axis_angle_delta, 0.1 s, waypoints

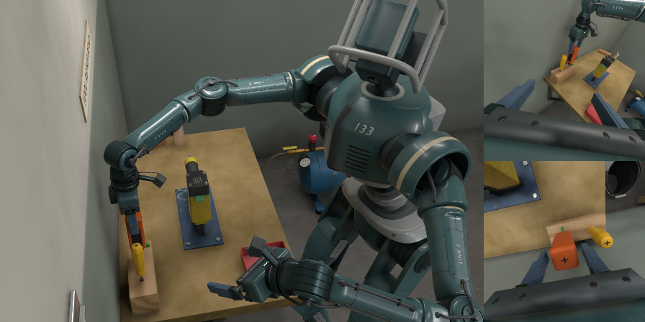R 632 -180 209, 0 0 -100, 23 97 0, 64. L 517 188 337, 35 -80 -50, -92 -40 1, 110. Base. Camera 808 826 1147, -35 -71 -61, -89 45 -1

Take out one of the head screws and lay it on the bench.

right position: 0.0 0.0 4.0; rotation: -0.20 -0.11 -0.97 0.9
left position: -0.1 0.0 -0.1; rotation: 0.27 0.96 0.08 0.2
base: 0.0 0.1 0.0
